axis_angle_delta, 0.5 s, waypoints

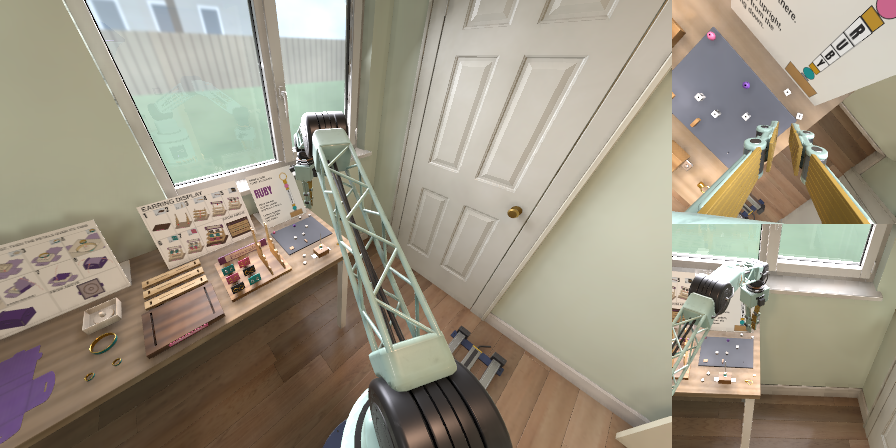R 996 -404 115, -2 1 -100, 65 -76 -2, 20. Base. Camera 48 156 790, 62 -50 -60, -62 -78 0

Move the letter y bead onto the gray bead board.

position: 3.0 -1.4 -5.9; rotation: -0.07 -0.17 -0.98 8.6
base: 0.0 0.0 0.0
